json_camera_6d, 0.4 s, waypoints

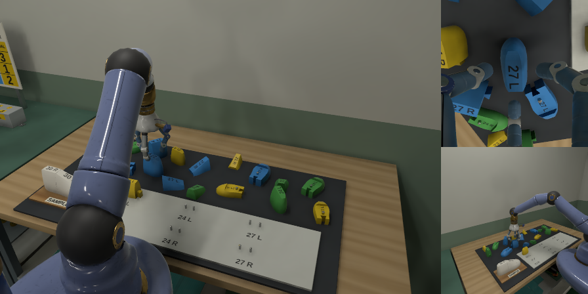R -238 14 1195, 0 86 52, -91 22 -35, 59, tips 0 -38 147, 33 19 146, -33 19 147. Base. Camera 731, 0 -85 -52
{"arm": {"position": [-0.238, 0.014, 1.195], "rotation": [0.412, 0.470, -0.780, -0.911, 0.216, -0.351], "gripper": 0.059, "thumb": [0.000, -0.038, 0.147], "index": [0.033, 0.019, 0.146], "middle": [-0.033, 0.019, 0.147]}, "base": [0.000, 0.000, 0.000]}

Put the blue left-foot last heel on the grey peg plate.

{"arm": {"position": [-0.238, 0.037, 1.210], "rotation": [0.419, 0.471, -0.776, -0.908, 0.220, -0.356], "gripper": 0.060, "thumb": [0.000, -0.038, 0.146], "index": [0.033, 0.019, 0.146], "middle": [-0.033, 0.019, 0.147]}, "base": [0.000, 0.000, 0.000]}
